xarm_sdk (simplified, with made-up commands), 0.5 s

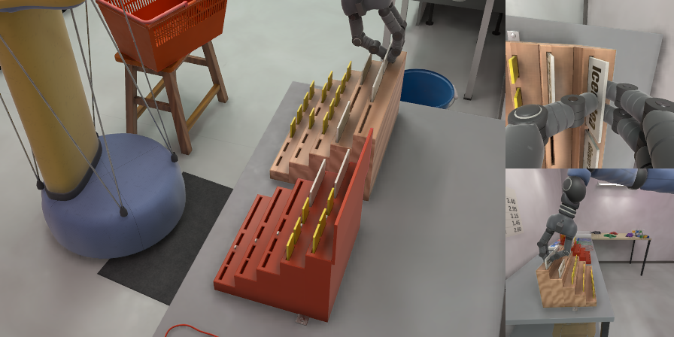R 971 -358 212, 37 -6 -93, 91 -17 38, 0, tips 0 -2 172, 15 18 180, -15 18 180. Base. Camera 938 -1644 1054, -16 71 -69, 98 18 -4
arm.set_servo_cartesian([971.4, -358.0, 212.0, 157.7, -0.2, 79.7])
arm.set_gripper_position(0)
arm.move_thumb(0.0, -1.8, 172.4)
arm.move_index(15.2, 18.1, 180.3)
arm.move_middle(-15.2, 18.5, 180.0)
base.move(0.0, 0.0, 0.0)

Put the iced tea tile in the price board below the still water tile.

arm.set_servo_cartesian([971.6, -358.1, 226.6, 157.8, -0.2, 79.7])
arm.move_thumb(0.0, 4.2, 169.3)
arm.move_index(15.2, 6.7, 176.3)
arm.move_middle(-15.2, 10.6, 177.6)
base.move(0.1, 0.0, 0.0)
